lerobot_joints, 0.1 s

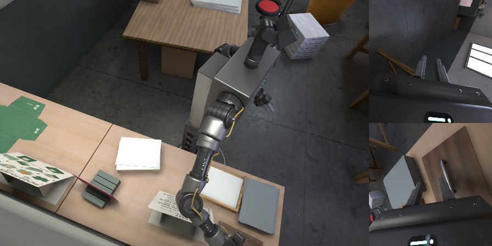R joints 20 64 -41 71 -42 13 -97, 485 -523 137, 44 42 -79, 4 -89 -45, 42. L joints -55 15 -5 134 12 -19 -82, 257 299 210, 87 0 -50, 50 0 87, 22. Torso joints 939. Base. Camera 184 -790 1386, -24 46 -85, 81 58 8
{"right_j1.pos": 19.8, "right_j2.pos": 63.8, "right_j3.pos": -40.9, "right_j4.pos": 70.6, "right_j5.pos": -42.0, "right_j6.pos": 13.4, "right_j7.pos": -96.6, "right_grip.pos": 38, "left_j1.pos": -55.1, "left_j2.pos": 15.3, "left_j3.pos": -5.4, "left_j4.pos": 134.1, "left_j5.pos": 11.9, "left_j6.pos": -19.2, "left_j7.pos": -82.3, "left_grip.pos": 20, "t1.pos": 938.7, "forward.pos": 0.0, "left.pos": 0.0, "turn_left.pos": 0.0}

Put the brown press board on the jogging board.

{"right_j1.pos": 21.8, "right_j2.pos": 63.3, "right_j3.pos": -45.4, "right_j4.pos": 61.4, "right_j5.pos": -41.7, "right_j6.pos": 20.3, "right_j7.pos": -108.0, "right_grip.pos": 38, "left_j1.pos": -55.1, "left_j2.pos": 15.3, "left_j3.pos": -5.4, "left_j4.pos": 134.1, "left_j5.pos": 11.9, "left_j6.pos": -19.1, "left_j7.pos": -82.3, "left_grip.pos": 20, "t1.pos": 938.7, "forward.pos": 0.0, "left.pos": 0.0, "turn_left.pos": 0.0}
